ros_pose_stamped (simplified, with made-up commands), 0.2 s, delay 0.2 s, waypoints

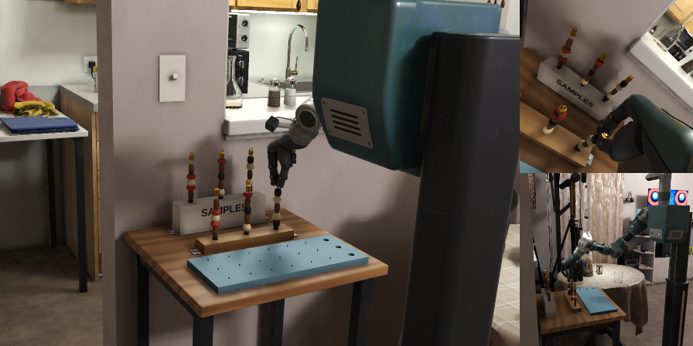R 609 -154 153, 5 0 -100, 100 1 5, 4, tips 14 35 125, 23 52 126, 7 56 125, -10 41 61, -21 40 55. Base. Camera -636 640 574, 83 -49 -26, -50 -86 5
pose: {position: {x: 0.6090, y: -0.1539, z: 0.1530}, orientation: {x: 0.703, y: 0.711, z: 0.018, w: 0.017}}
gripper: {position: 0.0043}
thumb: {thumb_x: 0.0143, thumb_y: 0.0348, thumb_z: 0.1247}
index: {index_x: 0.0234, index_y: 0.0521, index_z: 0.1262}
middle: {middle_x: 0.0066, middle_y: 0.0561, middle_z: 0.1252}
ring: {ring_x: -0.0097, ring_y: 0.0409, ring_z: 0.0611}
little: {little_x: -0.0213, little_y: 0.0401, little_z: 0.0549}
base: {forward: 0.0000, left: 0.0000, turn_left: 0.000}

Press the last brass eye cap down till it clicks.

pose: {position: {x: 0.6098, y: -0.1546, z: 0.1524}, orientation: {x: 0.703, y: 0.711, z: 0.018, w: 0.017}}
gripper: {position: 0.0052}
thumb: {thumb_x: 0.0145, thumb_y: 0.0338, thumb_z: 0.1248}
index: {index_x: 0.0236, index_y: 0.0541, index_z: 0.1265}
middle: {middle_x: 0.0066, middle_y: 0.0583, middle_z: 0.1253}
ring: {ring_x: -0.0098, ring_y: 0.0406, ring_z: 0.0617}
little: {little_x: -0.0210, little_y: 0.0401, little_z: 0.0549}
